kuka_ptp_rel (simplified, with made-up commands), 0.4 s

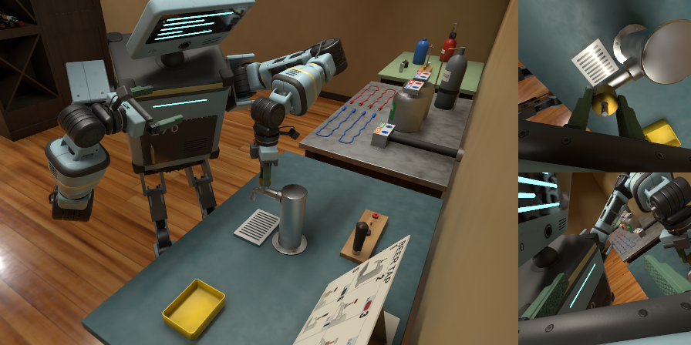R joints 77 18 -10 115 -53 88 -1, 354 -83 1202, -46 88 -7, 82 40 -40, 110. L joints 148 38 -119 117 -72 72 144, 440 170 968, 0 0 -100, 96 -26 0, 33. Torso joints 400. Base. Camera 1203 -208 1533, -76 36 -54, 41 91 2

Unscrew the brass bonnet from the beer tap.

R: PTP_REL {A1 -0.11, A2 0.03, A3 0.03, A4 0.09, A5 0.01, A6 -0.01, A7 -0.01}
L: PTP_REL {A1 0.19, A2 0.25, A3 -0.29, A4 0.18, A5 0.08, A6 -0.51, A7 1.83}
L: GRIP(48.0)
